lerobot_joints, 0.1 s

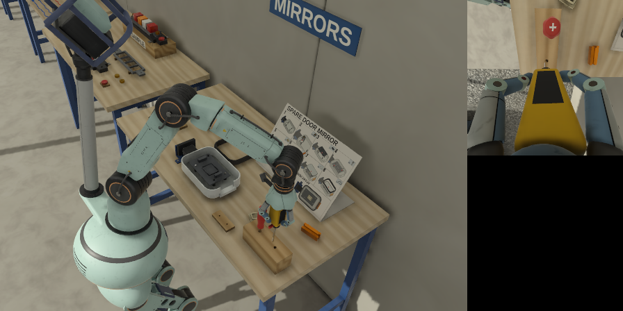R joints 57 18 90 10 69 -29, 280 -402 226, 1 4 -100, 85 -53 -1, 37, tips 0 -27 146, 28 15 146, -14 16 145. Torso joints 258. Base. Camera -384 -990 1241, 48 59 -65, 79 -61 2
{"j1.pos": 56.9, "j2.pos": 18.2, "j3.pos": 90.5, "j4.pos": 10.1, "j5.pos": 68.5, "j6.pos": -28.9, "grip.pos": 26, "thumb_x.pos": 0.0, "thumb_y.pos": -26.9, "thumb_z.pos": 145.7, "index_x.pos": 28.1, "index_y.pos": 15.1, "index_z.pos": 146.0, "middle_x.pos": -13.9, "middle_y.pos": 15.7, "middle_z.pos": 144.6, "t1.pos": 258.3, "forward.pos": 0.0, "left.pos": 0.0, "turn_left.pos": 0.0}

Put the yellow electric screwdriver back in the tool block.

{"j1.pos": 56.9, "j2.pos": 18.4, "j3.pos": 90.9, "j4.pos": 9.9, "j5.pos": 67.7, "j6.pos": -28.9, "grip.pos": 15, "thumb_x.pos": 0.0, "thumb_y.pos": 8.8, "thumb_z.pos": 123.8, "index_x.pos": -14.5, "index_y.pos": -12.9, "index_z.pos": 113.9, "middle_x.pos": 20.1, "middle_y.pos": -7.1, "middle_z.pos": 112.9, "t1.pos": 258.4, "forward.pos": 0.1, "left.pos": 0.0, "turn_left.pos": 0.0}
